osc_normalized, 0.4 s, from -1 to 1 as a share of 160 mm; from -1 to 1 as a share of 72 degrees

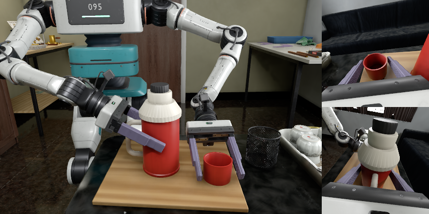R 506 214 107, 9 87 -49, 99 -10 0, 99. L 587 357 39, 92 0 -39, 0 -100 -1, 92. Base. Camera 1090 196 391, -95 3 -32, 4 100 -2

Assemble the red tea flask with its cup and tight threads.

[0.000, 0.000, 0.000, 0.000, 0.000, 0.000, -0.40, 0.003, -0.001, -0.002, -0.002, -0.002, -0.001, 0.06, 0.000, 0.000, 0.000]
